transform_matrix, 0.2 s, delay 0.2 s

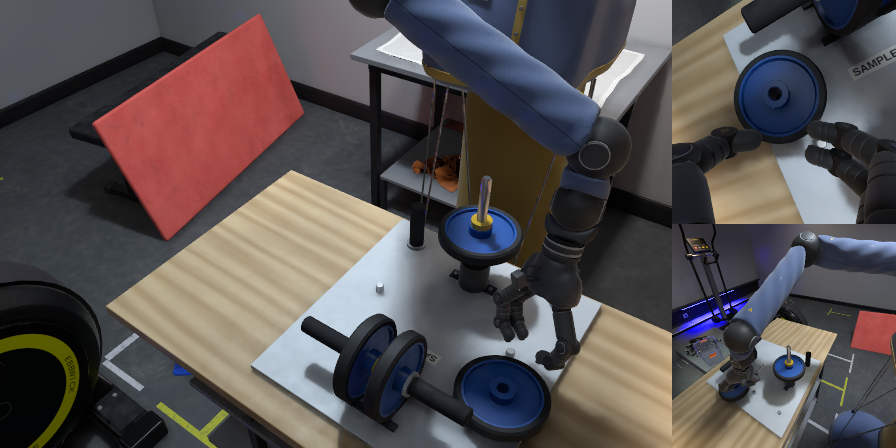R 759 344 101, 37 -2 -93, -53 -83 -19, 48, tips 0 -36 159, 15 34 160, -15 35 160. Camera 1461 477 947, -62 -45 -64, -56 83 -5
matrix: 0.763 -0.530 0.369 0.759 -0.565 -0.825 -0.017 0.344 0.313 -0.195 -0.929 0.101; gripper: 0.048; thumb: 0.000 -0.036 0.159; index: 0.015 0.034 0.160; middle: -0.015 0.035 0.160

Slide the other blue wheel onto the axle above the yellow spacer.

matrix: 0.846 -0.258 0.467 0.772 -0.301 -0.954 0.018 0.340 0.440 -0.156 -0.884 0.109
